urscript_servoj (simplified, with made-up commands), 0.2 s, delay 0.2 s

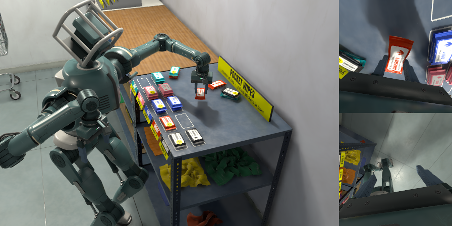R joints 144 81 -107 126 -60 114 -124, 278 -333 250, -1 0 -100, -9 -100 0, 110. L joints 95 80 -94 104 -95 96 -48, 397 454 80, -4 14 -99, -95 -31 -1, 42. Torso joints 351. Base. Camera 892 -1054 1065, -33 74 -58, 91 42 1
right: servoj([2.5201, 1.4080, -1.8738, 2.2064, -1.0419, 1.9854, -2.1586])
right: rq_move(0)
left: servoj([1.6569, 1.3977, -1.6376, 1.8235, -1.6614, 1.6749, -0.8408])
left: rq_move(158)
set_torso([0.351])
set_base([0.000, 0.000, 0.0000])

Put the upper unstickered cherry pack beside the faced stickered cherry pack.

left: servoj([1.7069, 1.2058, -1.6983, 2.0189, -1.5434, 1.6810, -0.1473])
left: rq_move(159)
